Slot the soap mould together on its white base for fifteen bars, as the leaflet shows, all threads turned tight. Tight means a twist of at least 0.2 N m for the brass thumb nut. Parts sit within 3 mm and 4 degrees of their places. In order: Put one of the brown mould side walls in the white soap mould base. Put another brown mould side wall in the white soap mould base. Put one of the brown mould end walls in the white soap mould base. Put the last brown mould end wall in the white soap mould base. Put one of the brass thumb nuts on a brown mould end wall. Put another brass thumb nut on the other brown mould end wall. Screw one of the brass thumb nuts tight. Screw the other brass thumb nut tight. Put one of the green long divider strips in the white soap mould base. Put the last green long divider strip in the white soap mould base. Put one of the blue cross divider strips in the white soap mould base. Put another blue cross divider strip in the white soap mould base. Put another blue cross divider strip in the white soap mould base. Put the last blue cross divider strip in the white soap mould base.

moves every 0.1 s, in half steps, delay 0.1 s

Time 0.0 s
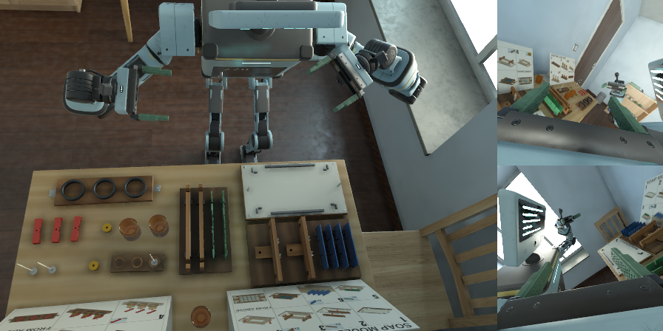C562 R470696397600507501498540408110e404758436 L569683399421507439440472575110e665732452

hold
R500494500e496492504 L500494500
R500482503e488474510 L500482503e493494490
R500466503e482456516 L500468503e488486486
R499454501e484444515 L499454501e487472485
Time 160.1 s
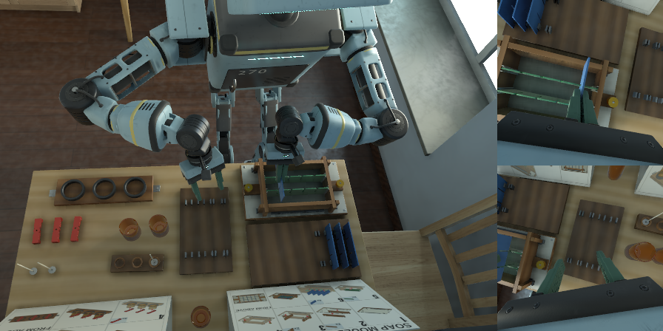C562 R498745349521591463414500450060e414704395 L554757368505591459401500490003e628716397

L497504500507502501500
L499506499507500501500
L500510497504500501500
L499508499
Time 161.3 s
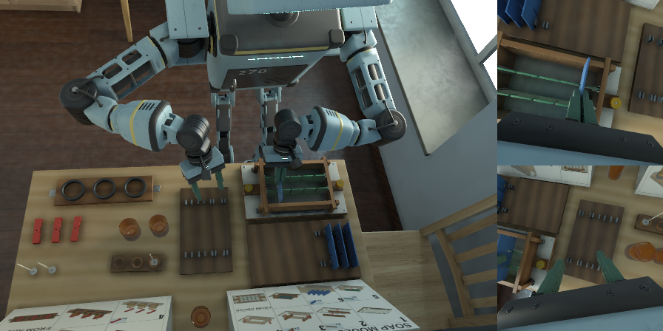C562 R498745349521591463414500450060e414704395 L553762368505591459400501491003e628718398

L500512503
L500512500
L501510499
L500510500
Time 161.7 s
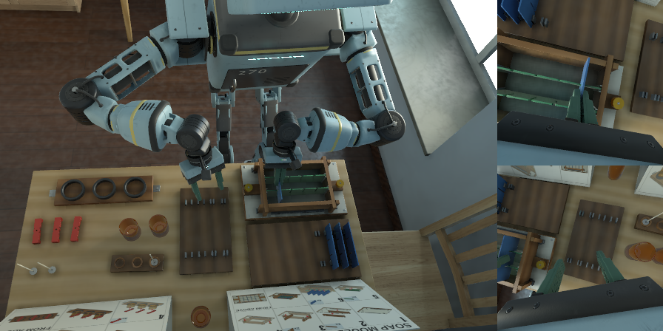C562 R498745349521591463414500450060e414704395 L553764368504591459400501491003e628720399

L500510500
L500512500
L500512500
L500512500
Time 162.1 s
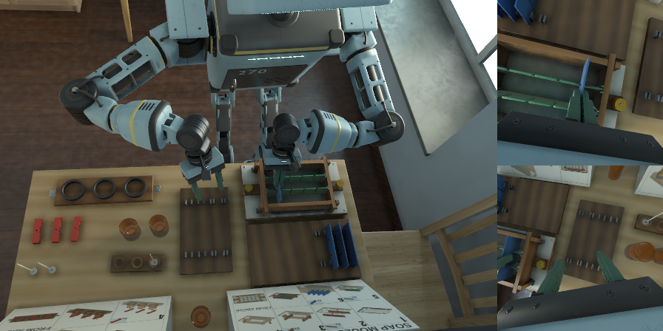C562 R498745349521591463414500450060e414704395 L553767368504591459400501491003e628721399

L500510500
L500512500
L500512500
L500510500
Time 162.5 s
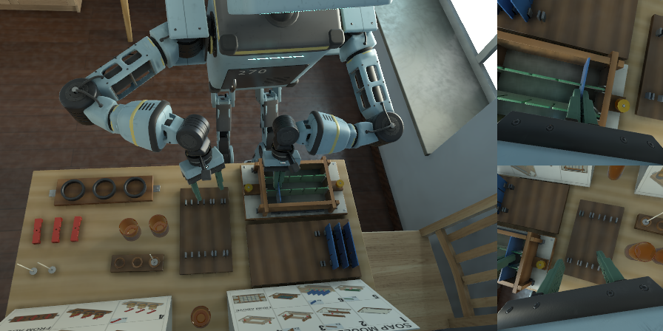C562 R498745349521591463414500450060e414704395 L553769368504591459400501491003e628722400

L500510500
L500512500
L500508500
L501504501
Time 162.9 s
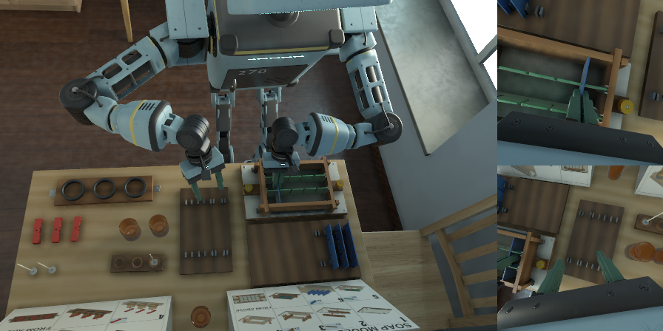C562 R498745349521591463414500450060e414704395 L553772368504591459400501491003e628724400

hold
hold
L500500500500500500500
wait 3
L500500500500500500518
hold
hold
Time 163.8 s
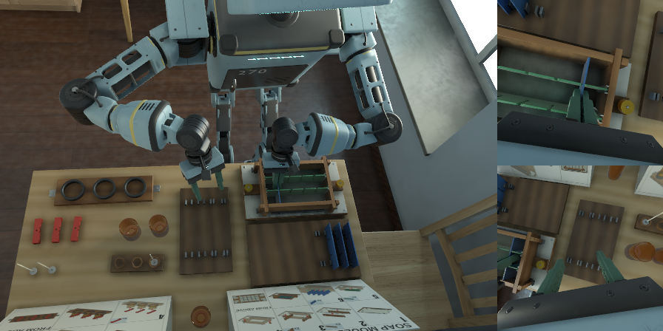C562 R498745349521591463414500450060e414704395 L554772368504591459400500491008e628724400

hold
hold
hold
L499482510
L498460520
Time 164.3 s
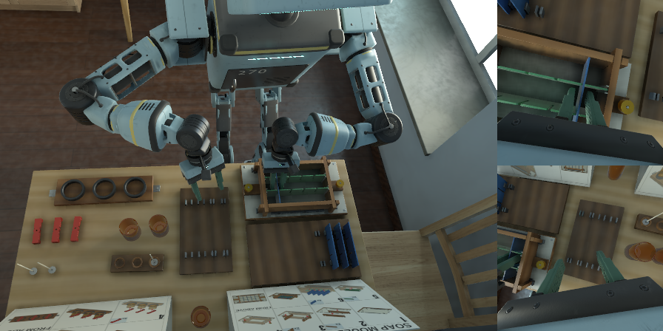C562 R498745349521591463414500450060e414704395 L554771369504591459400500491021e628724400

L497436530
L501424531e499442480
L523432502501500499500e521432486
L547450467e543450504
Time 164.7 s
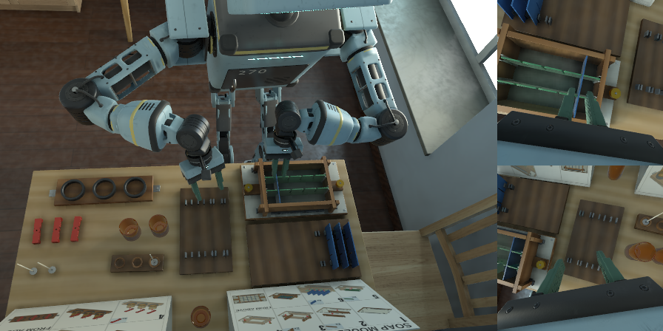C562 R498745349521591463414500450060e414704395 L554757374504591458400500491021e628717398

L563478441e554474518
L565496427e553484522
L566506422
L565506421
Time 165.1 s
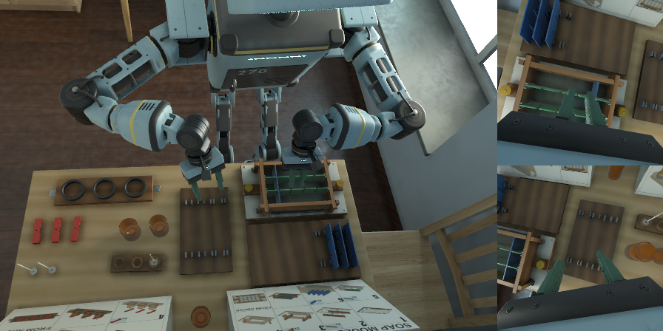C562 R498745349521591463414500450060e414704395 L567753361504591459400501491021e638709400

L566506422
L566506422
L566508422
L564512423
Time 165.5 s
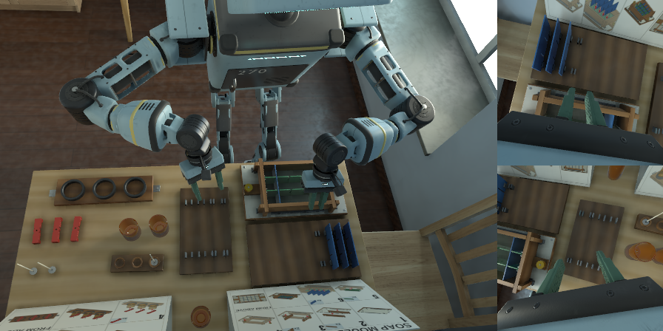C562 R498745349521591463414500450060e414704395 L582755343504591460400501491021e645708404

L558520426
L551526430
L535532448
L519532465
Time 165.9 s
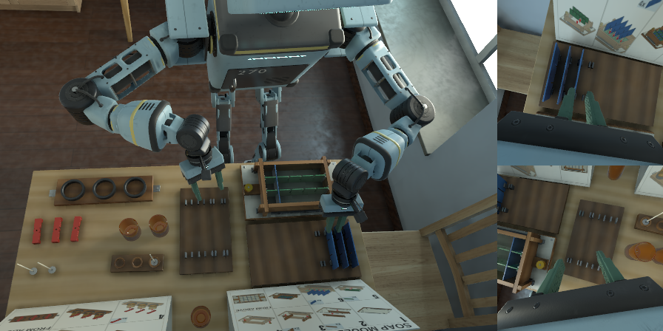C562 R498745349521591463414499450060e414704395 L594759328504591460400501491021e646709405

L506520484
hold
hold
hold
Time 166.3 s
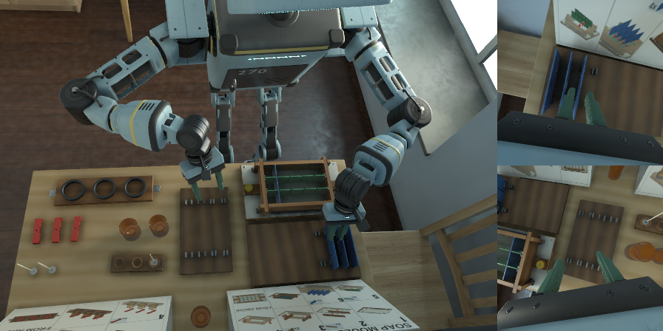C562 R498745349521591463414500450060e414704395 L595763325504591459400501491021e645711404

L500502500
hold
L499502499
hold
hold
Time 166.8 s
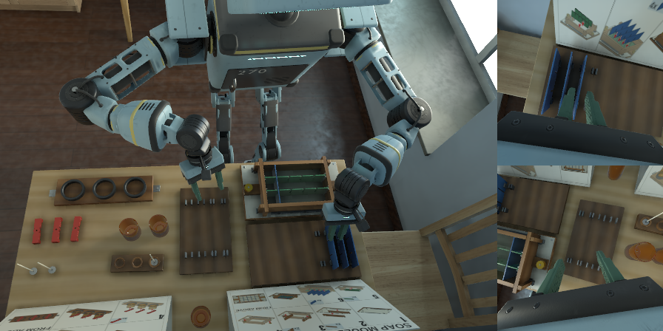C562 R498745349521591463414500450060e414704395 L595763325504591459400501491021e645711404

hold
L501510496
L504520490
L504530487e490506493
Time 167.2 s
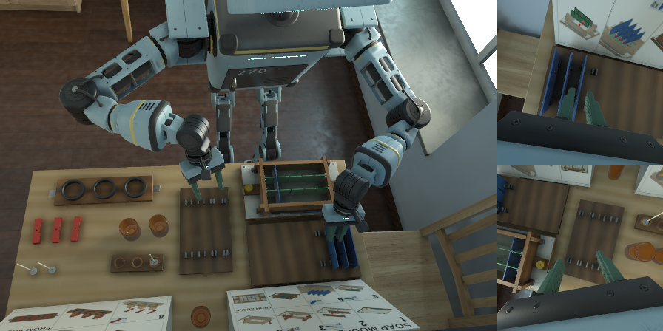C562 R498745349521591463414500450060e414704395 L596765324504591459400501491021e644711404

L501534484
L502532486500498500500
L502526489
L501518493500500500500
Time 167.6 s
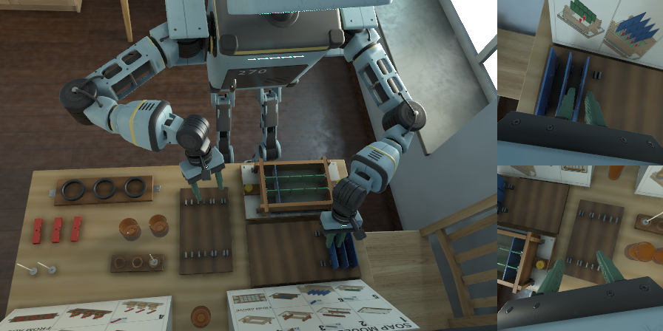C562 R498745349521591463414500450060e414704395 L596771321505591460401501490021e642713403

L500510494
hold
L500502500
L500502500500500500480
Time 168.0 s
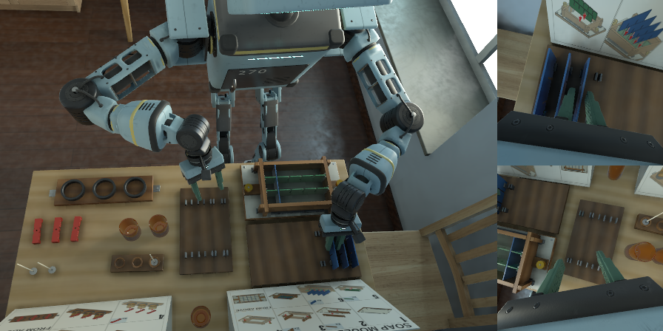C562 R498745349521591463414500450060e414704395 L596773320505591460400501490021e640715403

hold
L500500500
hold
hold
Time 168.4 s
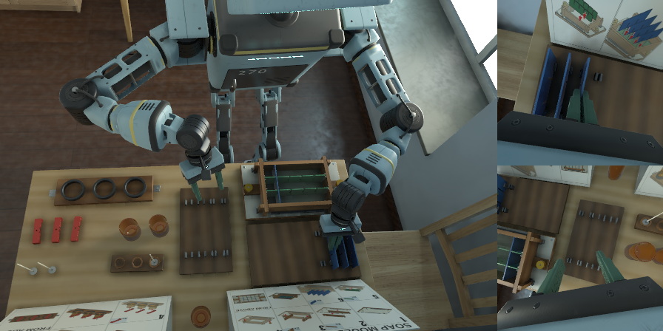C562 R498745349521591463414500450060e414704395 L596774320505591460400501490003e640715403

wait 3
L501498501
hold
L500498500
hold
hold
L500480500
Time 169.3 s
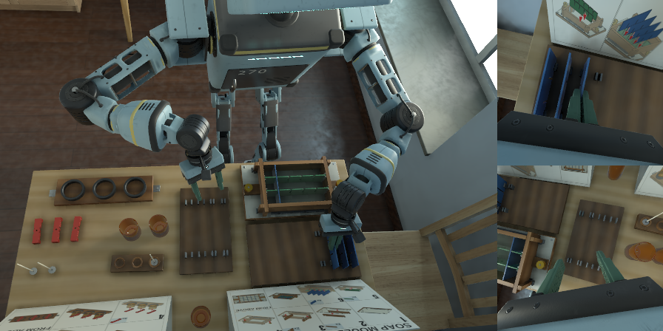C562 R498745349521591463414500450060e414704395 L596773320505591460400501490003e641715403

L500458500
L499432501
L495418509
L479424535
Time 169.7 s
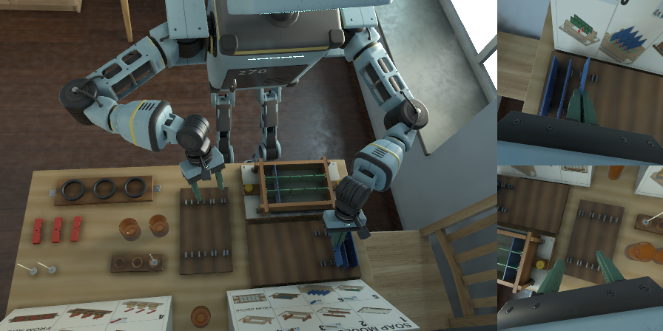C562 R498745349521591463414500450060e414704395 L596762320505591459400501490003e642711403

L461444562
L449466578
L444486584e507494504
L442498588e501500501
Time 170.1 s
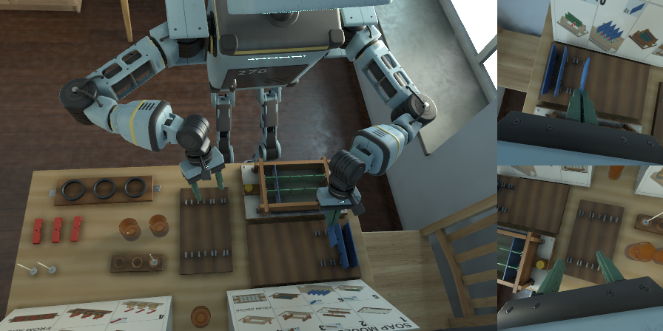C562 R498745349521591463414500450060e414704395 L587751334505591459400501490003e645706404

L445500588e496504499
L444502590e491506495
L441504590
L444510587
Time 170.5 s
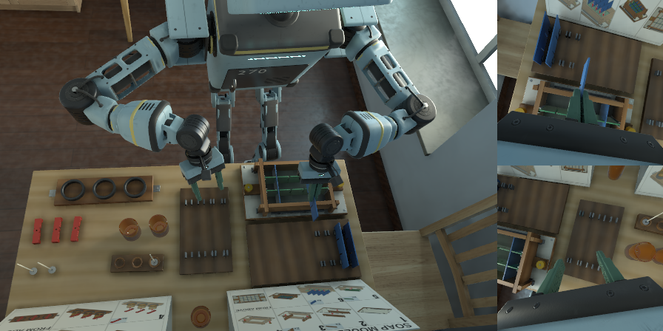C562 R498745349521591463414500450060e414704395 L575751353505591459400501490003e645706404

L448514580
L461524559
L474526536
L489518517
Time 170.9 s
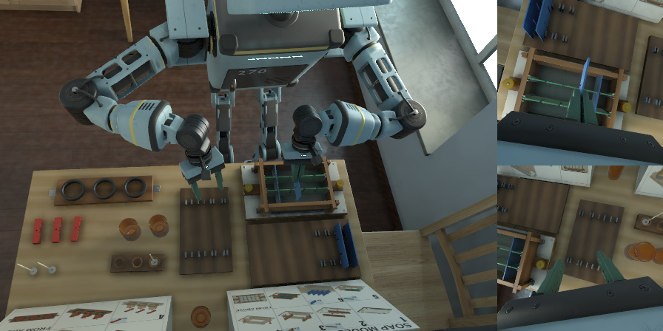C562 R498745349521591463414500450060e414704395 L565755368505591459400501490003e640710401

L497506506
hold
hold
L499504499503500500500
L499508499507500501500
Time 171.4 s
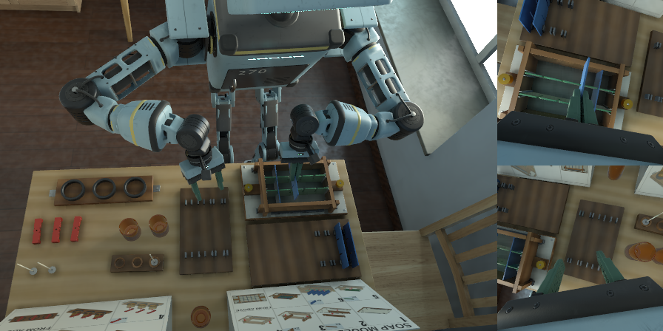C562 R498745349521591463414500450060e414704395 L565756370505591459400501490003e638712401

L497510497507500501500
L500510497504500501500
L500510500
L500508500
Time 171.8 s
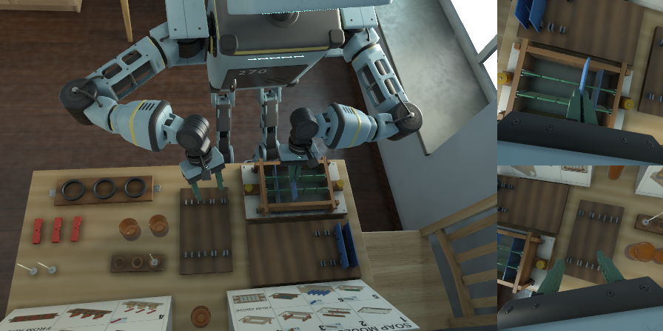C562 R498745349521591463414500450060e414704395 L564758369504593463400501490003e638713401

L500504497
L500504497496500499500
L499506501493500499500
L499508504494500500500
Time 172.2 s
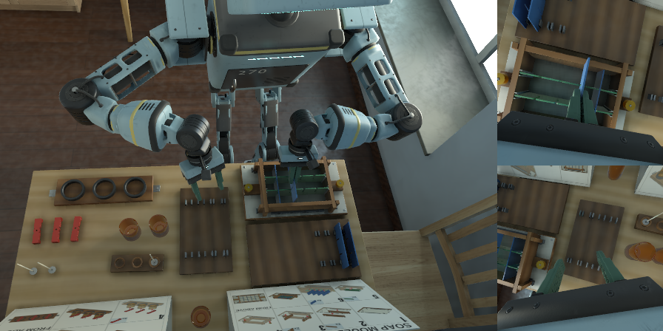C562 R498745349521591463414500450060e414704395 L564759369504593462400501490003e638714401

L500510503
L501510501
L501510499
L500512500
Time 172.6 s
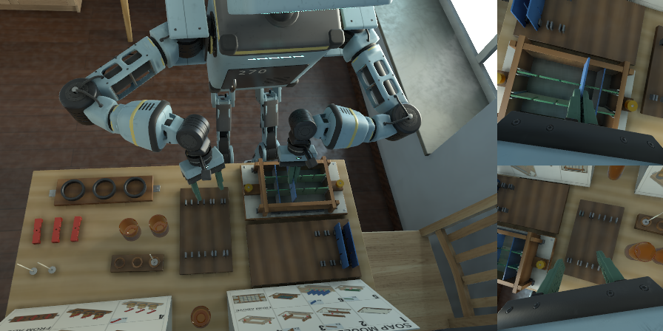C562 R498745349521591463414500450060e414704395 L564761369504592460400500490003e638715402

L500512500
L500512500
L500512500
L500512500
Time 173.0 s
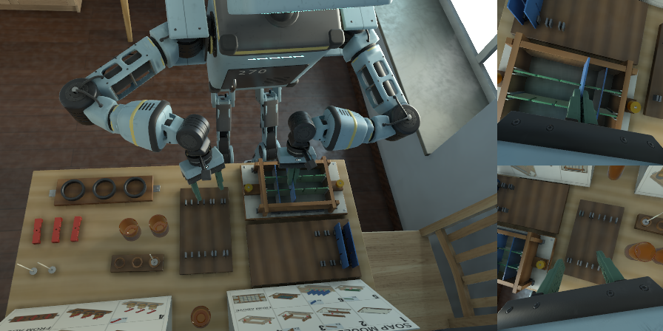C562 R498745349521591463414500450060e414704395 L564764369504592460400500490003e638716402

L500510500
L500510500
L500512500
L500512500
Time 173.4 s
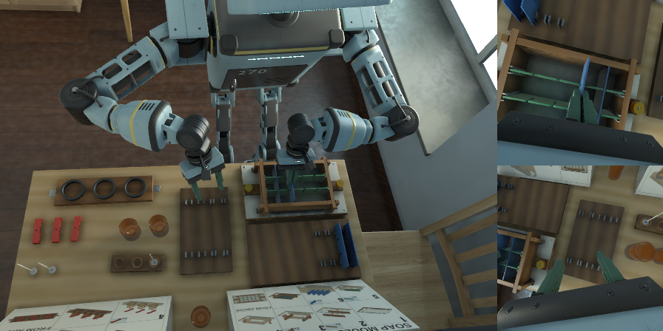C562 R498745349521591463414500450060e414704395 L564766369504592460400500490003e638718403

L501510501499500499500
L501510501
L500512500e500498500
L500512500
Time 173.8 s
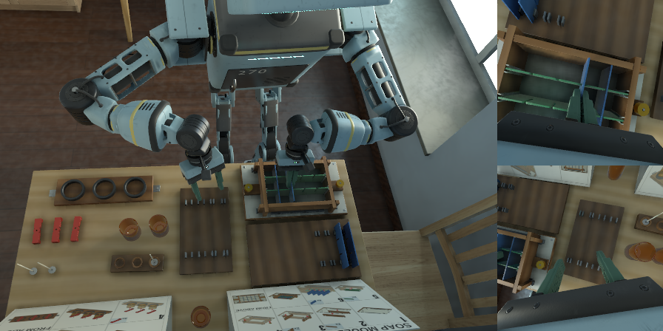C562 R498745349521591463414500450060e414704395 L564769369505591459400501490003e638719403

L500510500
L500512500
hold
hold
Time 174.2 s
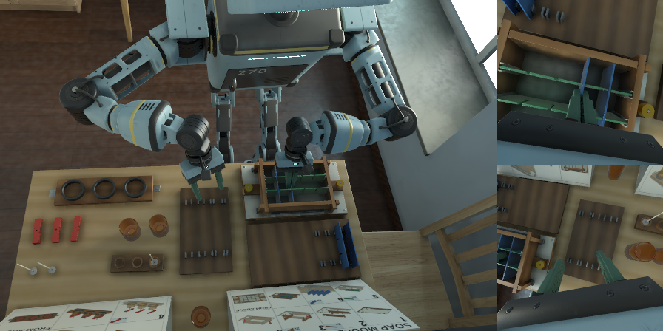C562 R498745349521591463414500450060e414704395 L564771369505591459400501490003e638719403

L499502501500500500518
hold
hold
hold
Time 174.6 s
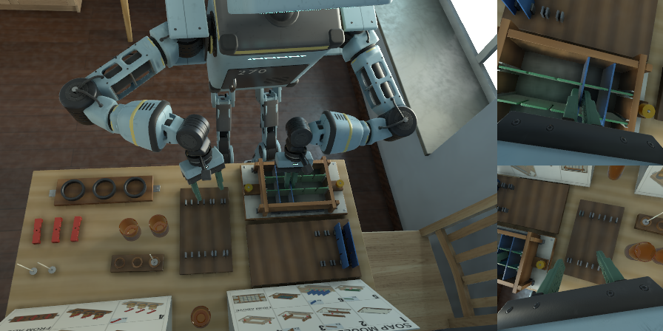C562 R498745349521591463414500450060e414704395 L564772370505591459400501490016e638719403

hold
hold
L500480508
L499458518
L497436527
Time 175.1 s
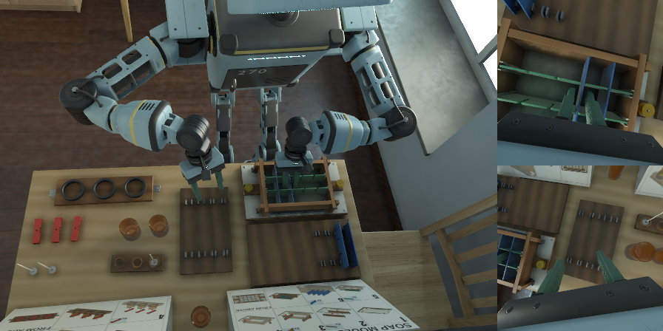C562 R498745349521591463414500450060e414704395 L564770370505591459400501490021e638719403

L501426528
L521432501
L545452466
L557476438
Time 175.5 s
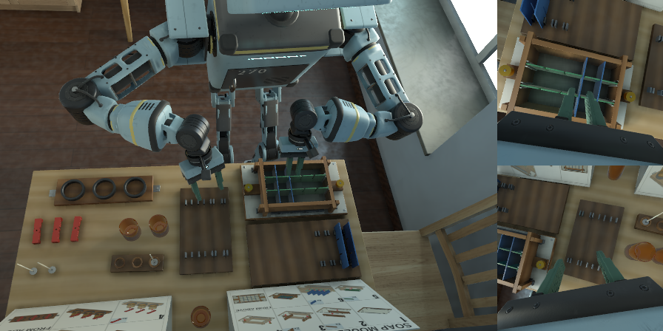C562 R498745349521591463414500450060e414704395 L566756374505591459400501490021e640713402

L560496427e542480522
L562504421e538484521
L564508423e530490520
L564508423500500500500
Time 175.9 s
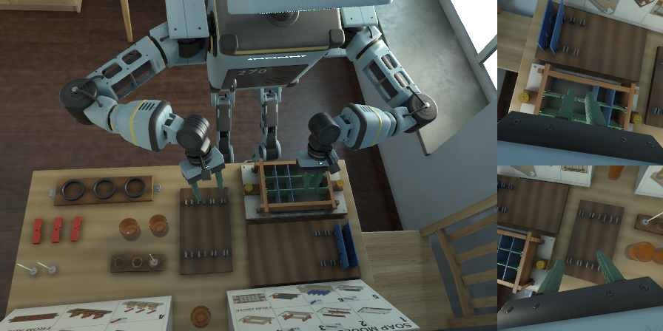C562 R498745349521591463414500450060e414704395 L579753359505591460400501490021e649708407

L562506421
L561510423
L559512424
L555520426
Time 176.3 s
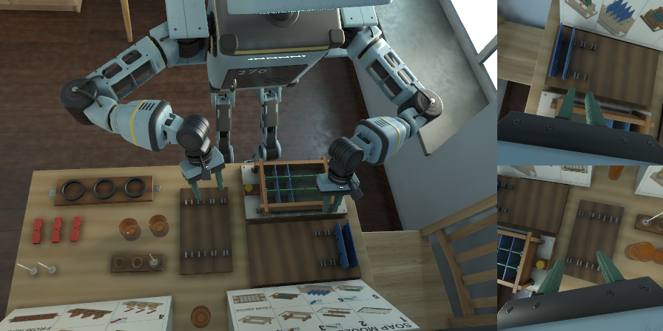C562 R498745349521591463414500450060e414704395 L592755342505592460400501490021e652707409

L548528430
L532532448
L517530467
L504520484
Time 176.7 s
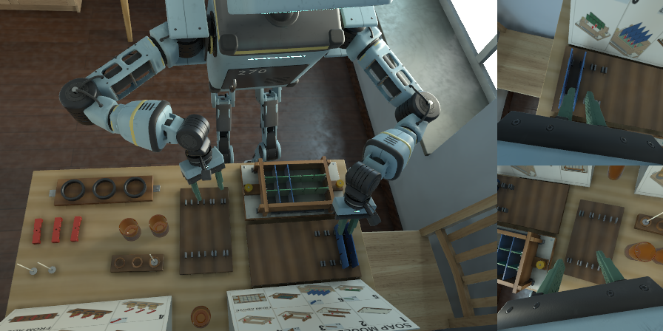C562 R498745349521591463414499450060e414704395 L603761327505592460400501490021e651709408

hold
L500500500
hold
L500502500
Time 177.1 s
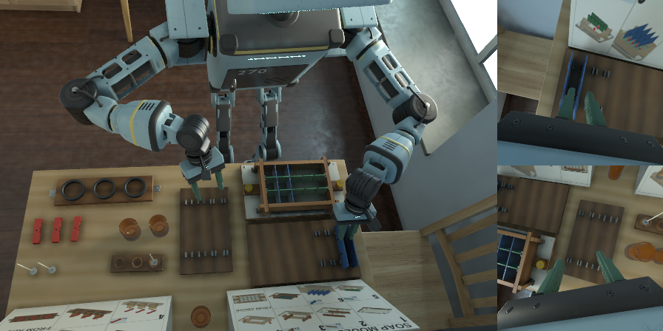C562 R498745349521591463414500450060e414704395 L604763325505592460400501490021e649710408

L500510494
L501520490
L501530487
L501536484
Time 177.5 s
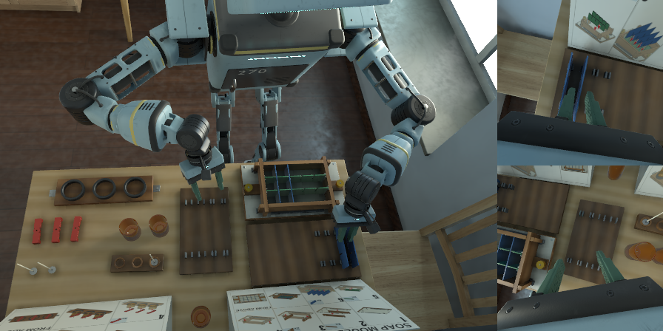C562 R498745349521591463414500450060e414704395 L604766324505591460400501490021e649711407

L501534484
L501528487
L500518492
L501512496
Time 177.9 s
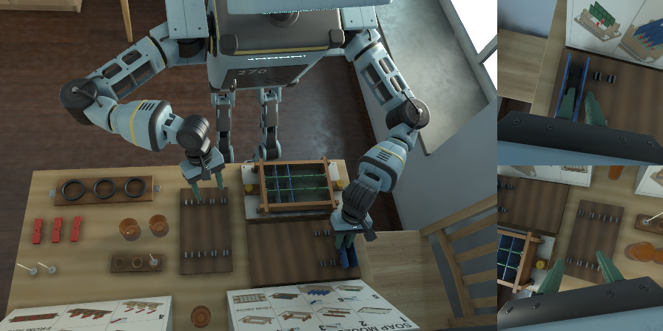C562 R498745349521591463414500450060e414704395 L604773321505592460400501490021e646714406

hold
hold
L500498500499500501480
hold
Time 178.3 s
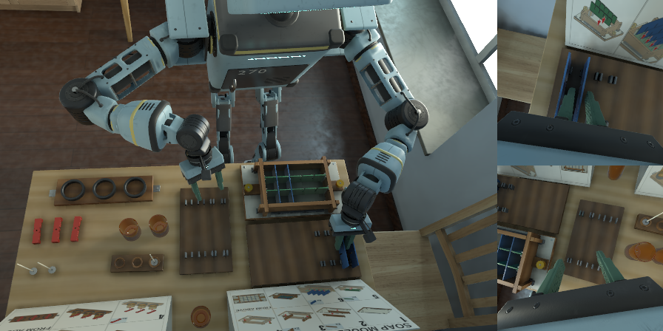C562 R498745349521591463414500450060e414704395 L604774321505591460400501490021e645715406

hold
hold
hold
hold
L500482500
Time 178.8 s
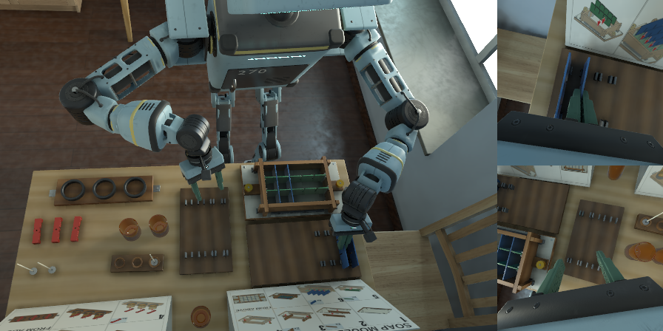C562 R498745349521591463414500450060e414704395 L604774321504591459400500490003e645715406

L500460500e507474495
L499432501
L493420510
L479424535
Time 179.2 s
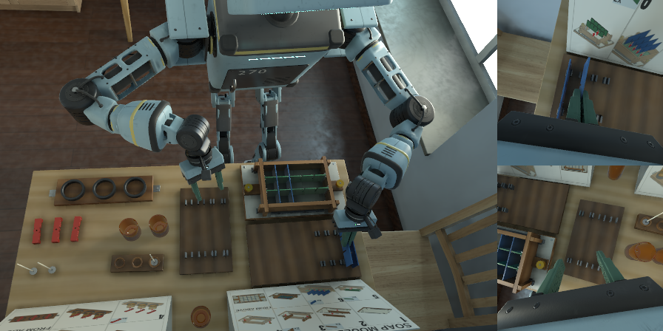C562 R498745349521591463414500450060e414704395 L604763321504591459400500490003e647710406

L465442561
L455466578
L449486587
L448498588
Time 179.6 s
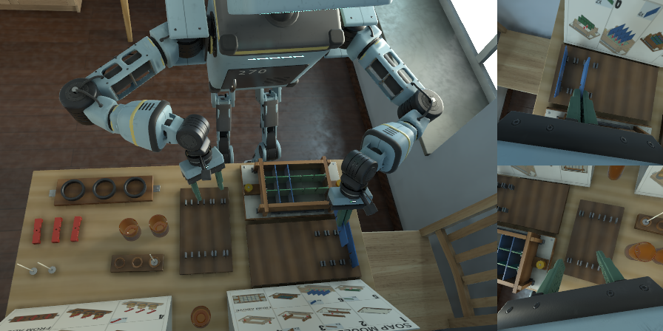C562 R498745349521591463414500450060e414704395 L596752335504591459400500490003e651706408

L448502591e504502504
L448504591501500499500
L447504590
L448510585
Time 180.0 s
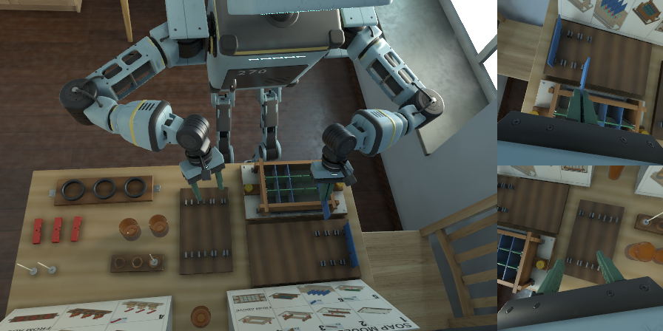C562 R498745349521591463414500450060e414704395 L585752354505591459400501490003e653706409

L452516581
L465522561
L477526539
L489518517
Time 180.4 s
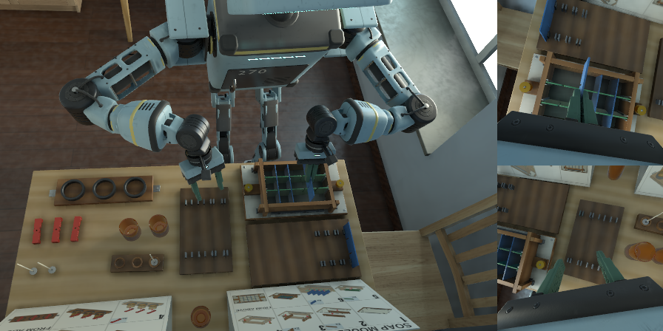C562 R498745349521591463414500450060e414704395 L576755369505591459400501490003e649710407

hold
hold
hold
L499502499503500500500
L499506499507500501500e499494499
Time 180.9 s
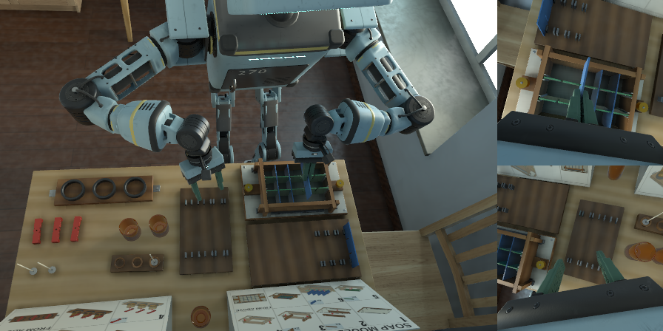C562 R498745349521591463414500450060e414704395 L575757371505591459400501490003e648712407

L499510499507500501500
L501510499504500501500
L501510499
L500504497
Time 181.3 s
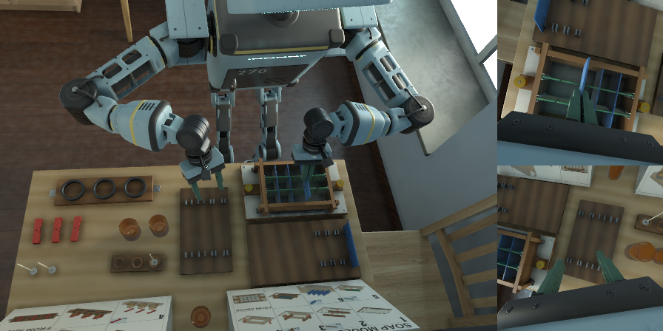C562 R498745349521591463414500450060e414704395 L575759370504593463400501490003e648712407

L499504499497500500500
L499504501493500499500
L500506503493500499500
L501508501
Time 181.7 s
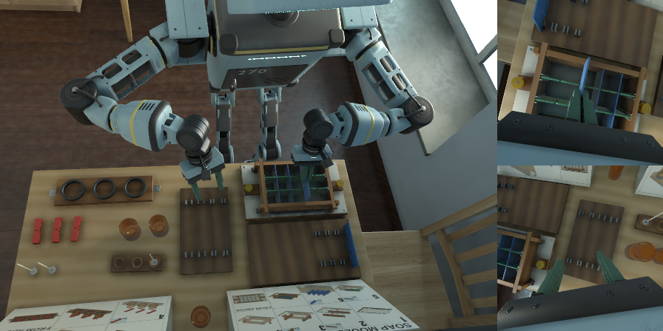C562 R498745349521591463414500450060e414704395 L575760370504592461400500490003e648713407

L501512501
L500512500
L500512500
L500510500
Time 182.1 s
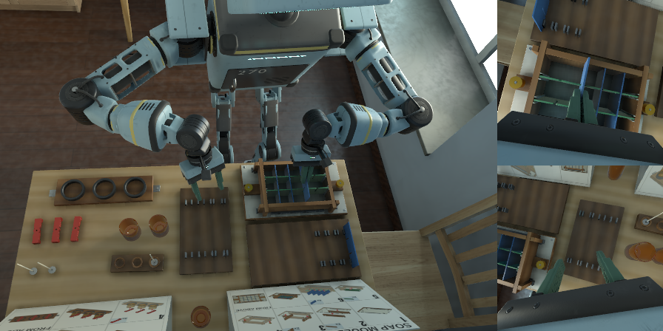C562 R498745349521591463414500450060e414704395 L575762370505591460400501490003e648714408

L500510500
L500512500
L500512500
L500512500
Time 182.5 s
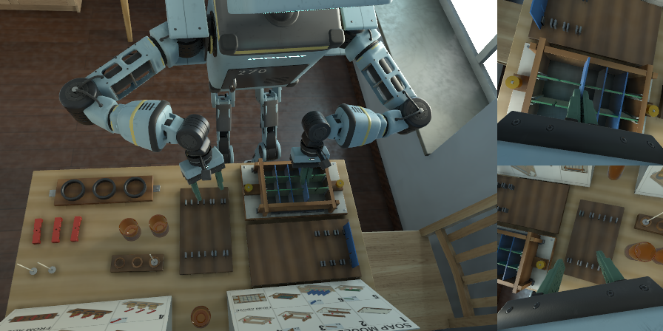C562 R498745349521591463414500450060e414704395 L575765370504591460400501490003e648715408

L500512500
L500510500
L500510500
L500512500
